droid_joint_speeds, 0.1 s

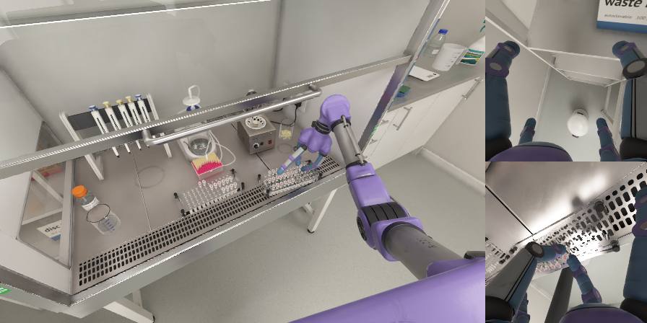R joints 34 24 71 90 -140 -151, 636 -411 75, -2 25 -97, -94 -34 -7, 10, tips 0 -14 179, 136 0 165, 0 15 179, -136 0 165. L joints 13 103 88 -130 91 -51, 548 781 493, 42 43 -80, 87 -43 23, 195, tips 0 110 179, 110 0 179, 0 -110 179, -110 0 179. Camera 98 -20 731, 68 -17 -72, -24 -97 0

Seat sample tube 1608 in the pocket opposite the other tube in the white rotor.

[0.00, -0.02, 0.34, -0.18, 0.16, 0.60, 1.00, 0.000, 0.000, 0.000, 0.000, 0.000, 0.000, 0.000, 0.000, 0.000, 0.000, 0.000, 0.000, 0.03, -0.03, 0.00, -0.05, 0.04, -0.02, 0.00, 0.000, 0.000, 0.000, 0.000, 0.000, 0.000, 0.000, 0.000, 0.000, 0.000, 0.000, 0.000]
